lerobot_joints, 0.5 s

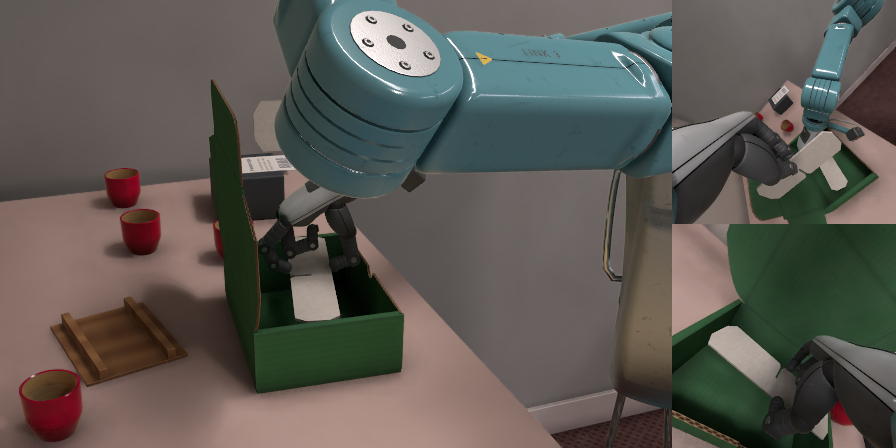R joints 82 -11 -87 75 45 -65 48, 479 199 70, 0 0 -100, 74 67 0, 28, tips 16 18 107, 16 78 107, 6 45 64. L joints 114 71 -73 123 101 -84 16, 417 260 308, -5 11 -99, -77 63 11, 0, tips 15 -39 124, 22 -50 126, 3 -52 125. Torso joints 258. Base. Camera -68 933 525, 53 -75 -39, -82 -57 0
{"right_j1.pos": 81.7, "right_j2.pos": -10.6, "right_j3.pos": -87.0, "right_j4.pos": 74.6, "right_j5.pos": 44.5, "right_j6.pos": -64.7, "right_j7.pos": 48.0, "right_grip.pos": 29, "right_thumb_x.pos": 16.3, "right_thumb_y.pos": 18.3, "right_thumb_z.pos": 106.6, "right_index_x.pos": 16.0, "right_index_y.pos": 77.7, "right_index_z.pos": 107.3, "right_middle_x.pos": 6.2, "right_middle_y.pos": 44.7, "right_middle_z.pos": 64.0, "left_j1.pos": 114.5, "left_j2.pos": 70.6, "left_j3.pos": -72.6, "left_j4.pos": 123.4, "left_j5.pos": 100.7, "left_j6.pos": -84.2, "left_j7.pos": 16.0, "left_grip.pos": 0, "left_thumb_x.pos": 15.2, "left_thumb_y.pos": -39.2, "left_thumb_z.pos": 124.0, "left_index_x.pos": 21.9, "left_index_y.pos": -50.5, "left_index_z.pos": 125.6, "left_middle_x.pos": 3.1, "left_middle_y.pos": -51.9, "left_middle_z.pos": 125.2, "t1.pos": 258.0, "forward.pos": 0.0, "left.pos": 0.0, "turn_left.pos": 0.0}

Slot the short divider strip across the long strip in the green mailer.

{"right_j1.pos": 83.5, "right_j2.pos": -9.4, "right_j3.pos": -86.1, "right_j4.pos": 79.9, "right_j5.pos": 38.1, "right_j6.pos": -78.2, "right_j7.pos": 69.2, "right_grip.pos": 13, "right_thumb_x.pos": 16.2, "right_thumb_y.pos": 21.0, "right_thumb_z.pos": 106.2, "right_index_x.pos": 16.2, "right_index_y.pos": 73.6, "right_index_z.pos": 106.9, "right_middle_x.pos": 6.3, "right_middle_y.pos": 44.7, "right_middle_z.pos": 63.9, "left_j1.pos": 114.6, "left_j2.pos": 70.6, "left_j3.pos": -72.5, "left_j4.pos": 123.3, "left_j5.pos": 100.8, "left_j6.pos": -84.4, "left_j7.pos": 16.1, "left_grip.pos": 0, "left_thumb_x.pos": 19.8, "left_thumb_y.pos": -65.0, "left_thumb_z.pos": 112.6, "left_index_x.pos": 18.7, "left_index_y.pos": -31.3, "left_index_z.pos": 115.9, "left_middle_x.pos": 4.4, "left_middle_y.pos": -42.7, "left_middle_z.pos": 120.4, "t1.pos": 257.0, "forward.pos": 0.0, "left.pos": 0.0, "turn_left.pos": 0.0}
